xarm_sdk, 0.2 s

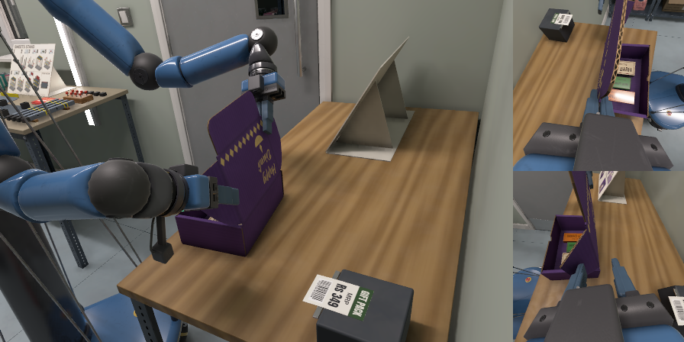R 531 -253 162, 41 72 -56, 91 -33 24, 48. L 613 -11 191, -5 -67 -74, -91 33 -24, 7. Base. Camera 645 -819 513, -7 88 -47, 99 2 -10
right.set_servo_cartesian([530.8, -252.7, 162.3, 156.4, -52.3, 89.1])
right.set_gripper_position(433)
left.set_servo_cartesian([612.7, -11.3, 191.5, -162.1, -38.8, -121.5])
left.set_gripper_position(60)
base.move(0.0, 0.0, 0.0)

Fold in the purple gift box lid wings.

right.set_servo_cartesian([531.9, -216.1, 159.9, 156.4, -52.4, 89.2])
right.set_gripper_position(434)
left.set_servo_cartesian([612.5, -12.5, 191.1, -162.1, -38.5, -121.4])
left.set_gripper_position(0)
base.move(-0.1, 0.1, 0.0)
